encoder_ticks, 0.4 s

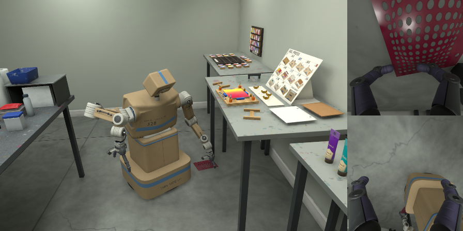R joints 170 51 -142 106 -84 33 -57, 397 -430 537, -14 0 -99, -98 -12 14, 126, tips 0 -87 138, 0 87 138. L joints 3 22 1 67 -8 -40 -11, 227 490 21, 9 24 -97, -92 40 2, 46, tips 0 32 130, 0 -31 130. Torso joints 8. Base. Camera 1692 -861 1412, -77 50 -40, 56 82 -6
3984,2633,429,3256,1097,2427,1396,126,0,-87,138,0,87,138,2086,2293,2062,2806,1962,1592,1926,46,0,32,130,0,-31,130,8,0,0,2048

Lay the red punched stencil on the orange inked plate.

3985,2633,429,3255,1097,2427,1396,126,0,-88,138,0,87,138,2054,2298,2080,2854,1953,1579,1938,30,0,32,130,0,-20,127,8,0,0,2048
